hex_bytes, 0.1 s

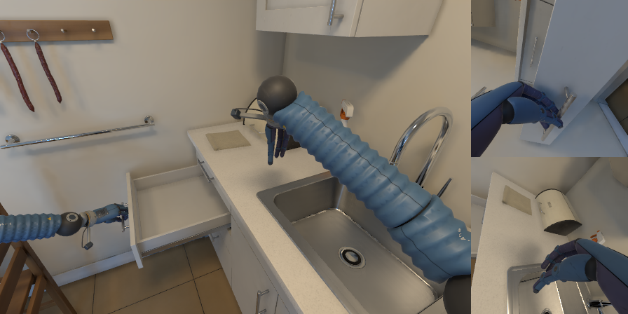R 112 354 595, 0 100 0, 36 0 93, 29, tips 15 20 144, 23 63 142, 6 64 142, -10 65 137. L -527 790 758, 1 82 57, -78 36 -51, 6, tips 15 -34 146, 22 -54 145, 5 -56 145, -10 -44 135. Camera 1457, 0 51 86, 100 0 0

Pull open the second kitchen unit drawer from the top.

800800800800800800BFE800800800800800800800800800800800800800800800800800800F6F7F383580C8047CC80E8007D980E7F97E8808
